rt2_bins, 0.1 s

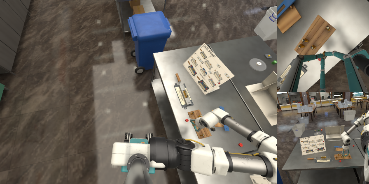R 237 -467 953, 9 -12 -99, -43 89 -15, 8, tips 0 -4 198, 13 7 199, -12 6 199. Base. Camera 33 -9 1997, 42 2 -91, 4 -100 -1

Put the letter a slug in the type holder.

0 151 130 128 124 128 151 255 128 128 128 128 128 128 128 128 128 128 128 128
